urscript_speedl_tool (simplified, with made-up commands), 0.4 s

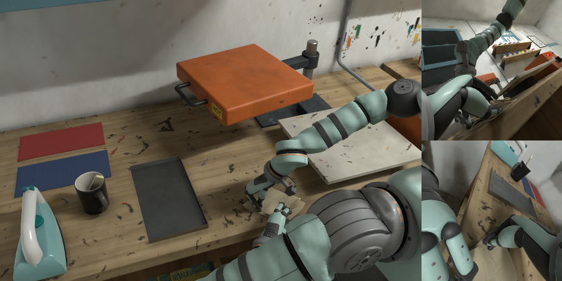R 128 816 752, 17 98 -3, -96 17 20, 0, tips 11 43 104, 18 40 105, 3 39 105. L 196 810 711, 47 49 73, -6 85 -53, 12, tips 13 -27 104, 18 -52 106, 4 -52 105. Camera 832, -1 61 79, 100 1 0

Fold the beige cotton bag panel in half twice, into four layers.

right: speedl(in_tool([0.000, 0.000, 0.000, 0.00, 0.00, 0.00]), a=5)
right: rq_move(255)
right: set_thumb([0.000, 0.000, 0.000])
right: set_index([0.000, 0.000, 0.000])
right: set_middle([0.000, 0.000, 0.000])
left: speedl(in_tool([0.018, 0.027, -0.054, -0.01, -0.16, 0.26]), a=5)
left: rq_move(217)
left: set_thumb([0.000, 0.000, 0.000])
left: set_index([0.000, 0.000, 0.000])
left: set_middle([0.000, 0.000, 0.000])
